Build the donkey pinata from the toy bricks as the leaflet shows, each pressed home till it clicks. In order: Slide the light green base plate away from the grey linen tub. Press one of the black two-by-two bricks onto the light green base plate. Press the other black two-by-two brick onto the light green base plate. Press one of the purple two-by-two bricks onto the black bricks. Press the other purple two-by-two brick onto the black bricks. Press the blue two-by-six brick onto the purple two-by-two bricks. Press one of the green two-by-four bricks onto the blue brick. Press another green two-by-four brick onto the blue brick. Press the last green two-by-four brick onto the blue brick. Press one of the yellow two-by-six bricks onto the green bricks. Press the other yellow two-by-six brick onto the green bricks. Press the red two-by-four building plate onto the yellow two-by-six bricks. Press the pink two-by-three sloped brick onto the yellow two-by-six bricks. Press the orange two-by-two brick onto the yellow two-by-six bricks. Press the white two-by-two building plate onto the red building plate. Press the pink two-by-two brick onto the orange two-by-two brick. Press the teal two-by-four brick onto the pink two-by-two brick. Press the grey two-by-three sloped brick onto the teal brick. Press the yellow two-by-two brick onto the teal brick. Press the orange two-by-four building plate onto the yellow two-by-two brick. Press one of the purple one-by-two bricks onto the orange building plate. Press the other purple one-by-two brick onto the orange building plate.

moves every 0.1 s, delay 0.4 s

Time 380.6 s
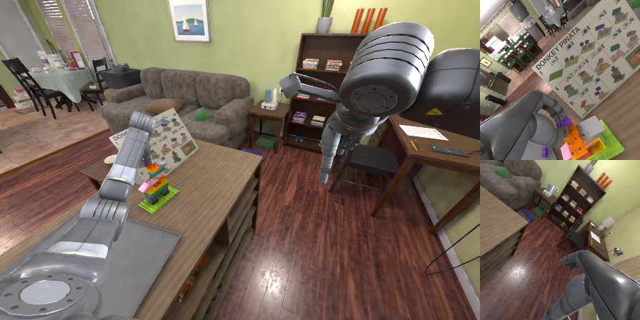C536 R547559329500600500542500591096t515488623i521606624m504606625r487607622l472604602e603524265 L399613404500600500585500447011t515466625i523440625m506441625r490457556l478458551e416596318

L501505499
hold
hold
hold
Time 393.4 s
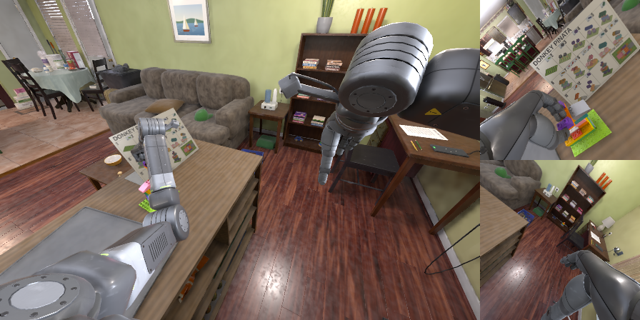C536 R546559329500600500542500591096t515488623i521606624m504606625r487607622l472604602e603524265 L410613398500600500583500444024t516473625i524434625m508434626r490458557l478459552e451607321

L478476453i499500500r500500502l501500502e499504497
L476484449r500500502e512503498
L477489448r500500502l501500502e521500501
L479492451r500500502e523495504
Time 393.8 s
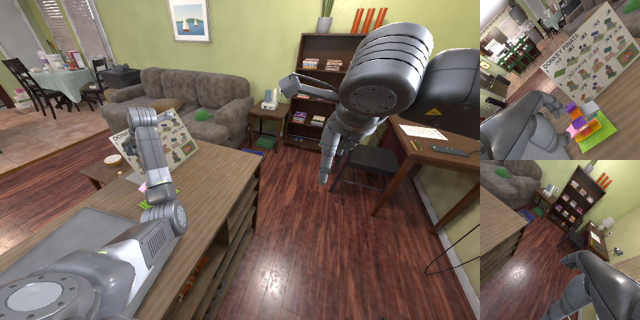C536 R546559329500600500542500591096t515488623i521606624m504606625r487607622l472604602e603524265 L407602392500600500583501444033t515477625i524430625m507429626r490460562l478460556e450604323

L483494459r500500502e521491506
L486496468l500501501e517489506
L491497480e511492504
L496498490
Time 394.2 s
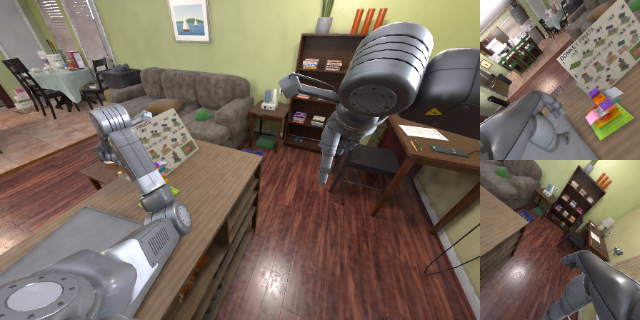C536 R547559330500600500542500591096t515488623i521606624m504606625r487607622l472604602e603524265 L398595373500600501583501444033t515477625i523430625m507429626r490459564l479460558e453605322

hold
hold
hold
hold
